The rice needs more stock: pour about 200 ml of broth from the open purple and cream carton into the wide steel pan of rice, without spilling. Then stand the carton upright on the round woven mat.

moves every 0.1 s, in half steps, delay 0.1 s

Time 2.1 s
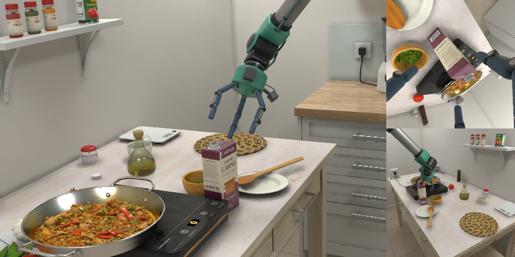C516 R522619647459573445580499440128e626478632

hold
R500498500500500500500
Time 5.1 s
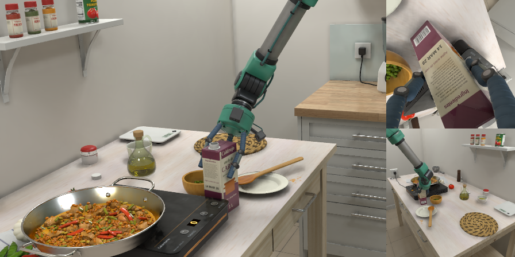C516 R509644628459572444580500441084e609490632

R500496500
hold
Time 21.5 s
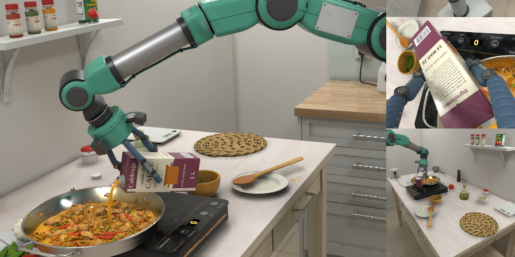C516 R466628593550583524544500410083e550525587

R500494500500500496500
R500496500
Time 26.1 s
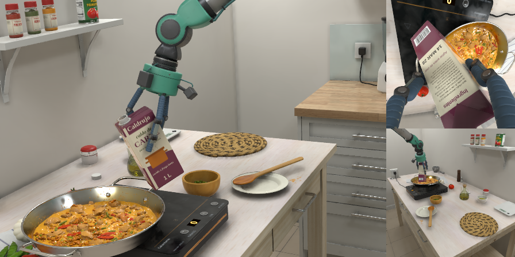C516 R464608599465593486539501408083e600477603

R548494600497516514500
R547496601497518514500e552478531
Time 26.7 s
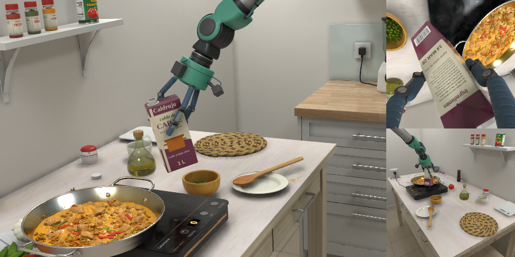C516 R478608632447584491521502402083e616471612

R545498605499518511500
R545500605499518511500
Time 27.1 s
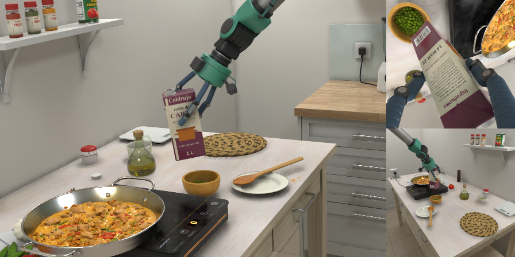C516 R487608655438579496508502400083e626472617

R540500605499518506500
R542500606499518506500
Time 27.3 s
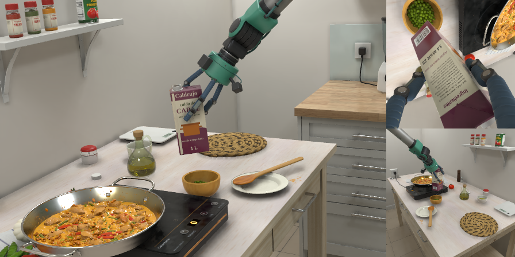C516 R490608663436577499504502400083e629474620

R539498606499516506500
R539502606500516504500
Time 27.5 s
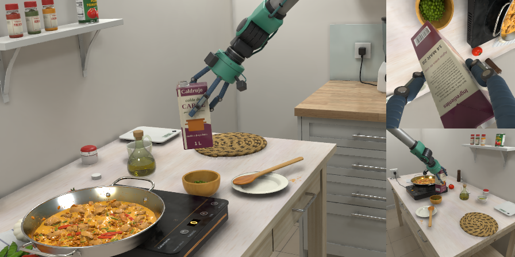C516 R496609678434575503496501400083e631475622

R538500605501518503500
R538502605501518503500
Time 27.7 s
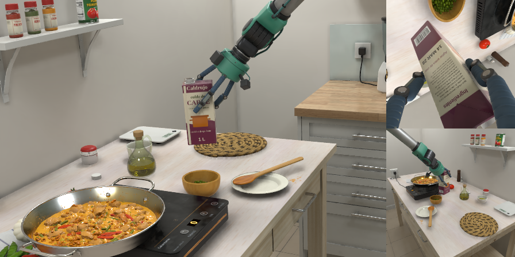C516 R500609690433574507490500400083e633477625

R535500606501516503500e500512532
R537502607501516503500e499508536
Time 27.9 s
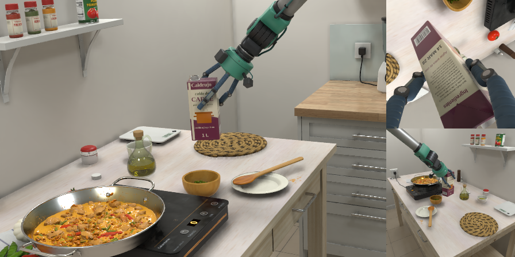C516 R503609698433573510485500401083e633478628

R535502606501518503500e498508537
R536504604500518500500
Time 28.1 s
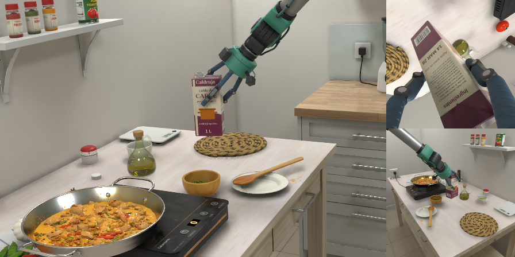C516 R508610713433572515479500402083e633479632

R535502606500516500500
R534504608500516500500
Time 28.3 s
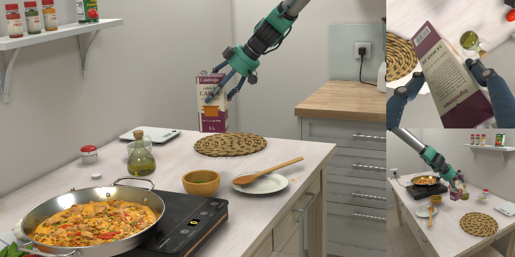C516 R511611722433572518474500403083e633480636

R536506609502516501500
R535506606502516501500
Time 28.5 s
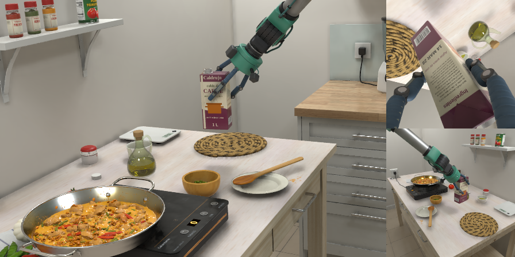C516 R514611733434572521469500405083e632482641

R535510606500518500500
R533512605500518500500
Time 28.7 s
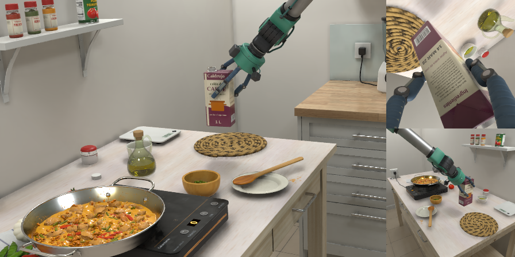C516 R518612745436572525463500407083e631484646

R532518600500516500500
R529520592502514501500
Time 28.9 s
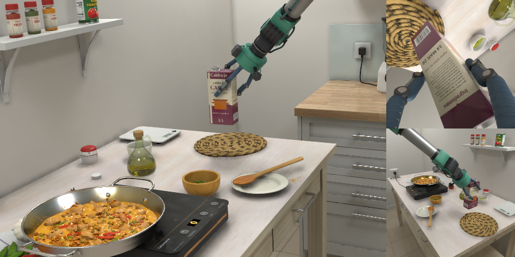C516 R522614757438572529457500410083e630486652

R525532578502512501500
R522546567500510500500
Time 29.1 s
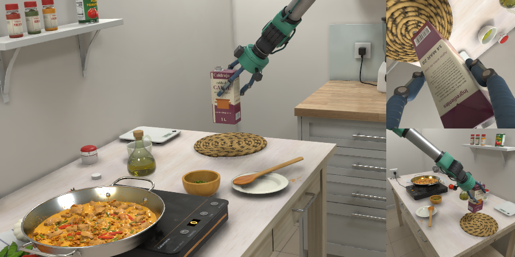C516 R525617767439572532453500412083e630489658

R514560544500508500500e487540541
R505568519
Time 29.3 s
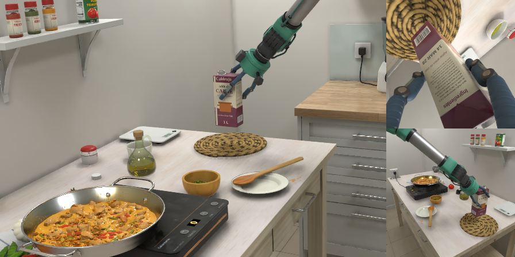C516 R528623776440572535449500414083e628493663

R501562498
R498542495
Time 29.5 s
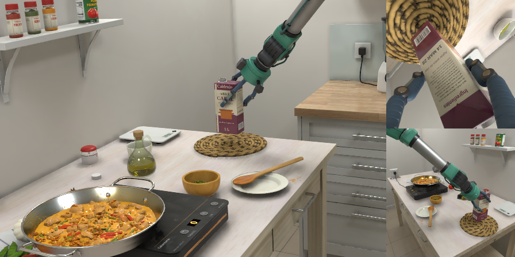C516 R528632778441572536448500414083e627498666

R497530496
R499524497
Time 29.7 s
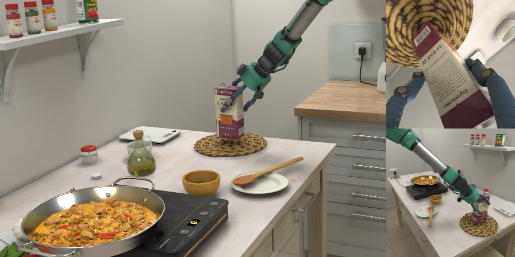C516 R528636777441572536448500414083e626502667

R501520498
R501516498
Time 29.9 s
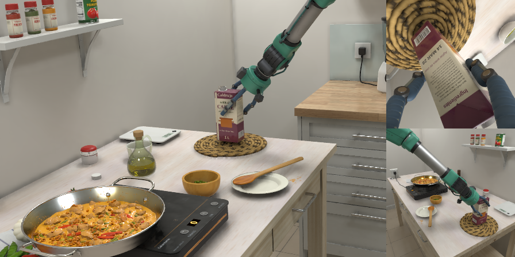C516 R528639777441572536448500415083e626504667

R499510497
hold
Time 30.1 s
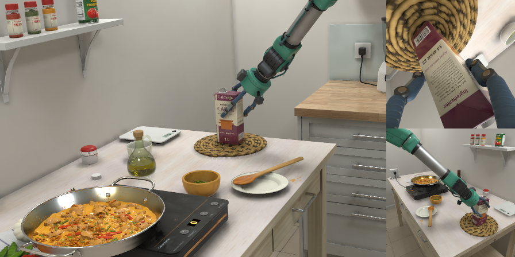C516 R528641777441572536448500414083e626505668

hold
hold
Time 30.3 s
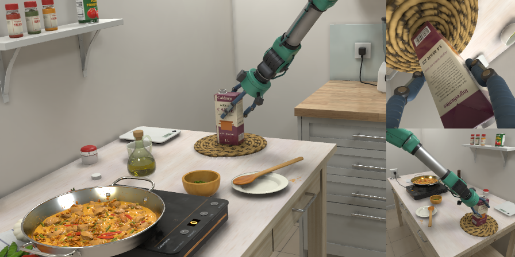C516 R528641777441572536448500414083e625506668

hold
hold
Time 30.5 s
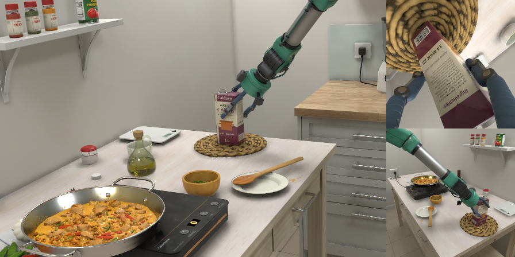C516 R528641777441572536448500414083e625506668

R501498498
hold
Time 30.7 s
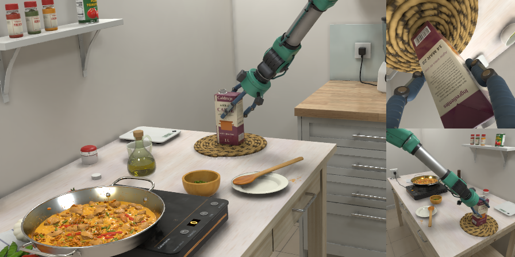C516 R528641777441572536448500414083e625506668

hold
R500498500499500502500
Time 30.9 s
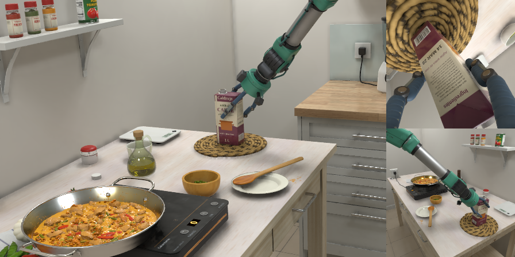C516 R528641777441572536448500414083e625506668

hold
R500502500
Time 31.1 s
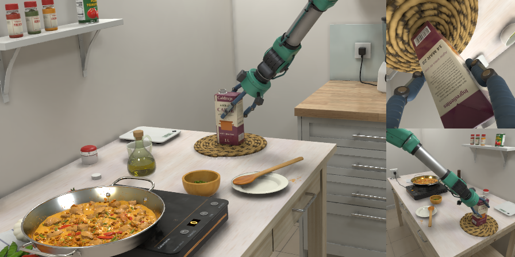C516 R528641777441572536448500414083e625506668

R500506500
R501510498
